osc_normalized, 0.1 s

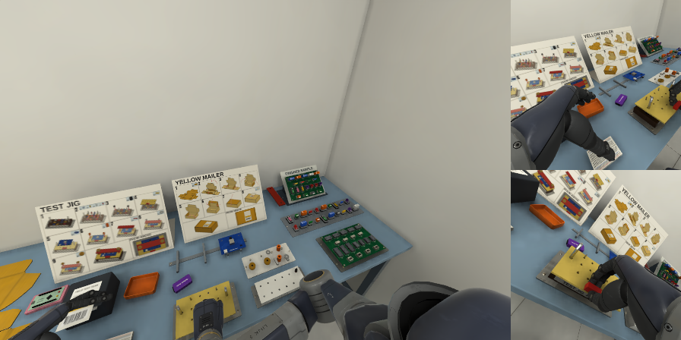R 347 40 66, 22 -1 -98, 98 -2 22, 7, tips 15 37 123, 24 58 125, 7 59 125, -10 43 56, -22 42 51. L 412 304 147, 0 -56 -83, -94 29 -19, 96, tips 15 12 123, 21 -106 124, 4 -106 125, -13 -107 122, -28 -104 102. Base. Camera 117 -29 715, 80 -30 -53, -35 -94 0

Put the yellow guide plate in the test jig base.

[-0.001, 0.001, -0.005, -0.001, 0.005, 0.001, 1.00, -0.006, -0.044, 0.013, 0.005, 0.026, 0.006, 0.006, 0.031, 0.013, 0.000, 0.000, 0.000, 0.000, 0.000, 0.000, 0.000, 0.000, 0.000, 0.000, 0.000, 0.000, -1.00, 0.000, 0.000, 0.000, 0.000, 0.000, 0.000, 0.000, 0.000, 0.000, 0.000, 0.000, 0.000, 0.000, 0.000, 0.000, 0.000, 0.000, 0.000]
